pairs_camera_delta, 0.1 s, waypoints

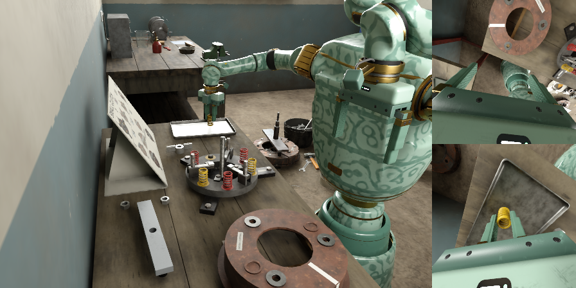R -25 -119 1464, -3 90 44, 82 27 -50, 26. L 273 -3 606, -2 90 44, -45 -40 80, 110. Base. Camera 582, 2 -90 -44

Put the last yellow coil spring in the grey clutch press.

R: position x=+1 y=-17 z=-22 rotation rx=+0.0 ry=-0.1 rz=+0.1 grip=-10 | L: position x=+0 y=+0 z=+0 | base forward=+0 left=+0 turn_left=+0.0
